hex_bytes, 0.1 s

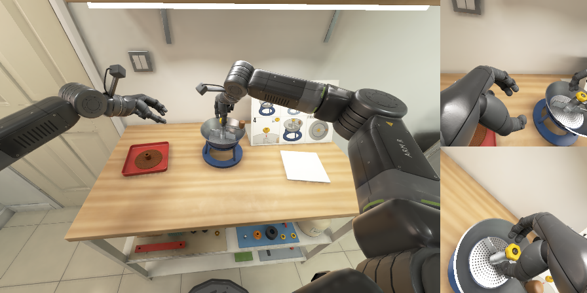R 8 357 545, -3 100 1, -24 -2 97, 43, tips 15 18 124, 24 76 125, 6 76 125, -10 40 66, -21 39 59. L -198 309 491, 69 71 18, 25 0 -97, 44, tips 15 -17 124, 24 -76 125, 7 -76 125, -10 -40 66, -22 -39 60. Base. Head -20 41. Camera 551, 1 68 73, 100 -1 0

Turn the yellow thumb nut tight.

7F87FC7A280080080D5FF8008008008008008008008008008008008008008008008008008008008008008AF800800800800800800800800800800800800800800800800800800800800
